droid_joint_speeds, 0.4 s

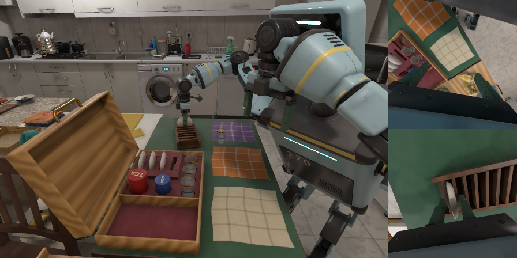R joints 78 129 -65 107 113 -70 8, 230 -651 868, 0 0 -100, 46 89 0, 33. L joints 154 -2 -65 81 -61 115 -84, 361 -57 1137, 0 0 -100, 0 100 0, 110. Torso joints 288. Base. Camera 827 260 1386, -52 -72 -46, -81 59 -1

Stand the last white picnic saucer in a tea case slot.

[0.00, 0.00, 0.00, 0.00, 0.00, 0.00, 0.00, 0.76, 0.00, 0.00, 0.00, 0.00, 0.00, 0.00, 0.00, 0.00, 0.000, 0.000, 0.000, 0.000]
